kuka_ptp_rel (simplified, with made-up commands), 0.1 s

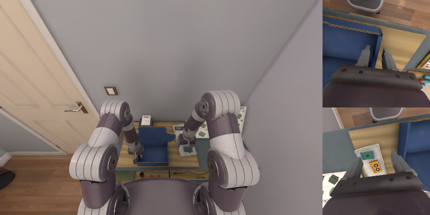R joints -6 23 21 120 1 17 2, 360 -157 164, -3 0 -100, -5 100 0, 82. L joints -5 28 41 110 -6 0 10, 337 167 73, 1 0 -100, 0 100 0, 36. Torso joints 800. Base. Camera 24 1 860, 72 0 -70, 0 -100 0

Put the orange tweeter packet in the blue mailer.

R: PTP_REL {A1 1.29, A2 3.13, A3 -0.62, A4 -3.90, A5 0.10, A6 1.01, A7 -2.41}
L: PTP_REL {A1 0.07, A2 -1.77, A3 -1.52, A4 2.00, A5 3.45, A6 1.26, A7 -3.53}
